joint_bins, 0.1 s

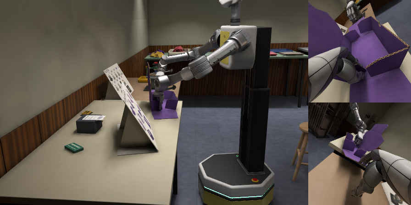R joints 17 65 -25 96 118 -56 -71, 543 -354 836, 10 33 -94, 27 90 34, 87, tips 10 0 134, 25 104 136, 6 103 135, -11 100 131. L joints 57 50 -82 105 72 -34 -10, 582 96 798, 1 0 -100, -24 97 0, 0, tips 17 -40 134, 24 -53 135, 6 -53 133, -11 -52 131. Torso joints 748. Base. Camera 695 1998 1385, -4 -96 -28, -100 5 -3

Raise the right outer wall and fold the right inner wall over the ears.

129 125 127 126 127 127 126 172 128 131 128 128 126 128 128 125 128 128 125 128 128 128 128 128 128 128 128 0 128 128 128 128 128 128 128 128 128 128 128 128 128 128 128 128
